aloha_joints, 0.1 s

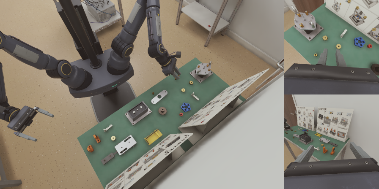R joints 36 4 -13 116 68 79 41, 406 -313 213, 68 71 -20, 73 -67 11, 110. L joints 112 22 105 131 -94 56 -86, 371 434 103, 43 48 -76, 75 -66 2, 25. Torso joints 472. Base. Camera 777 53 890, -43 15 -89, 41 91 -4
[1.950, 0.392, 1.829, 2.282, -1.649, 0.969, -1.505, 0.22, 0.636, 0.071, -0.224, 2.024, 1.191, 1.372, 0.708, 1.00, 0.472, 0.000, 0.000, 0.000]

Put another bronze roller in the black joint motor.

[1.948, 0.423, 1.893, 2.373, -1.693, 0.936, -1.531, 0.22, 0.636, 0.071, -0.224, 2.024, 1.191, 1.372, 0.708, 1.00, 0.472, 0.000, 0.000, 0.000]
